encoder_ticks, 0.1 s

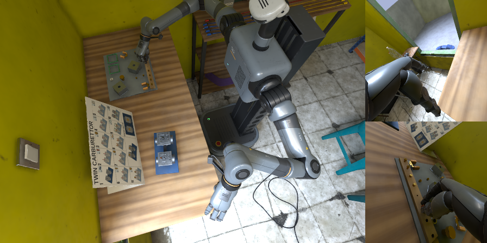R joints 4 80 -11 107 93 -51 -24, 531 -399 37, 0 0 -100, 79 62 0, 0, tips 15 38 124, 24 55 125, 6 44 69, -13 41 61. L joints -15 71 34 130 51 -103 65, 423 509 239, 1 0 -100, -64 -77 0, 96, tips 17 13 122, 29 -106 123, 6 -107 125, -18 -107 121. Torso joints 606. Base. Camera 523 502 1064, -8 -38 -92, -96 29 -3
2095,2961,1919,3262,3101,1466,1776,0,15,38,124,24,55,125,6,44,69,-13,41,61,1879,2855,2439,3526,2626,874,2783,96,17,13,122,29,-106,123,6,-107,125,-18,-107,121,606,0,0,2048

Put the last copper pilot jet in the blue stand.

2094,2972,1932,3267,3112,1457,1780,0,18,43,123,24,51,123,6,44,67,-13,42,59,1878,2855,2439,3526,2626,874,2783,96,17,13,122,29,-106,123,6,-107,125,-18,-107,121,606,0,0,2048
